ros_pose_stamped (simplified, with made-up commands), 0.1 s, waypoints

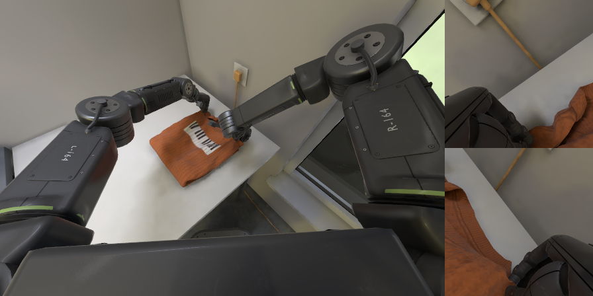R 510 -89 813, -4 3 -100, 81 -59 -4, 0, tips 14 36 103, 18 48 105, 4 48 105, -11 42 102, -23 44 92. L 695 52 815, 0 0 -100, -77 64 0, 0, tips 11 -30 105, 18 -39 104, 2 -40 106, -10 -38 102, -23 -40 92. Base. Head -3 56. Camera 126 -4 1326, 55 -3 -83, -5 -100 0
right_pose: {position: {x: 0.5102, y: -0.0886, z: 0.8133}, orientation: {x: -0.892, y: -0.452, z: 0.010, w: 0.019}}
right_gripper: {position: 0.0000}
right_thumb: {thumb_x: 0.0144, thumb_y: 0.0358, thumb_z: 0.1027}
right_index: {index_x: 0.0179, index_y: 0.0481, index_z: 0.1051}
right_middle: {middle_x: 0.0039, middle_y: 0.0478, middle_z: 0.1050}
right_ring: {ring_x: -0.0109, ring_y: 0.0425, ring_z: 0.1024}
right_little: {little_x: -0.0228, little_y: 0.0444, little_z: 0.0917}
left_pose: {position: {x: 0.6955, y: 0.0523, z: 0.8146}, orientation: {x: 0.425, y: -0.905, z: -0.001, w: 0.000}}
left_gripper: {position: 0.0000}
left_thumb: {thumb_x: 0.0106, thumb_y: -0.0304, thumb_z: 0.1051}
left_index: {index_x: 0.0180, index_y: -0.0387, index_z: 0.1043}
left_middle: {middle_x: 0.0015, middle_y: -0.0404, middle_z: 0.1062}
left_ring: {ring_x: -0.0104, ring_y: -0.0381, ring_z: 0.1021}
left_little: {little_x: -0.0234, little_y: -0.0396, little_z: 0.0921}
base: {forward: 0.0000, left: 0.0000, turn_left: 0.000}
head: {pan: -0.052, tilt: 0.979}

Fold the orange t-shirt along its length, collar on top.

right_pose: {position: {x: 0.5103, y: -0.0883, z: 0.8095}, orientation: {x: -0.892, y: -0.452, z: 0.009, w: 0.018}}
right_thumb: {thumb_x: 0.0150, thumb_y: 0.0477, thumb_z: 0.0975}
right_index: {index_x: 0.0168, index_y: 0.0391, index_z: 0.1017}
right_middle: {middle_x: 0.0037, middle_y: 0.0449, middle_z: 0.1034}
right_ring: {ring_x: -0.0109, ring_y: 0.0422, ring_z: 0.1024}
right_little: {little_x: -0.0226, little_y: 0.0454, little_z: 0.0917}
left_pose: {position: {x: 0.6957, y: 0.0527, z: 0.8087}, orientation: {x: 0.426, y: -0.905, z: 0.000, w: 0.000}}
left_thumb: {thumb_x: 0.0151, thumb_y: -0.0507, thumb_z: 0.0968}
left_index: {index_x: 0.0165, index_y: -0.0295, index_z: 0.0996}
left_middle: {middle_x: 0.0038, middle_y: -0.0328, middle_z: 0.1022}
left_ring: {ring_x: -0.0104, ring_y: -0.0378, ring_z: 0.1021}
left_little: {little_x: -0.0234, little_y: -0.0403, little_z: 0.0920}
base: {forward: -0.0002, left: 0.0004, turn_left: 0.000}
